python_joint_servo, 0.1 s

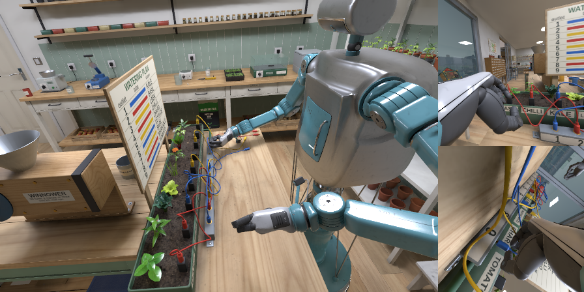R joints 6 35 -24 94 -13 5 -38, 548 -256 73, 97 -21 -14, 21 98 3, 6, tips 18 32 106, 18 62 107, 6 43 73. L joints -28 70 -1 130 -28 -35 133, 443 334 171, 63 -43 -65, -76 -50 -41, 12, tips 17 -28 106, 17 -66 108, 6 -44 74. Torso joints 380. Base. Camera 481 696 652, 1 -84 -54, -100 3 -7
right.servo_j([0.104, 0.611, -0.411, 1.634, -0.234, 0.088, -0.662])
right.gripper.move(0.006)
right.move_thumb(0.018, 0.032, 0.106)
right.move_index(0.018, 0.062, 0.107)
right.move_middle(0.006, 0.043, 0.073)
left.servo_j([-0.494, 1.220, -0.011, 2.266, -0.490, -0.609, 2.327])
left.gripper.move(0.012)
left.move_thumb(0.017, -0.028, 0.106)
left.move_index(0.017, -0.066, 0.108)
left.move_middle(0.006, -0.044, 0.074)
torso.move(0.380)
base.move(0.000, 0.000, 0.000)

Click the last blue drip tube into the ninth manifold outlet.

right.servo_j([0.104, 0.611, -0.410, 1.633, -0.233, 0.089, -0.661])
right.gripper.move(0.009)
right.move_thumb(0.018, 0.030, 0.107)
right.move_index(0.018, 0.064, 0.108)
right.move_middle(0.006, 0.043, 0.074)
left.servo_j([-0.493, 1.219, -0.012, 2.265, -0.490, -0.608, 2.327])
left.move_thumb(0.017, -0.027, 0.106)
left.move_middle(0.006, -0.044, 0.073)
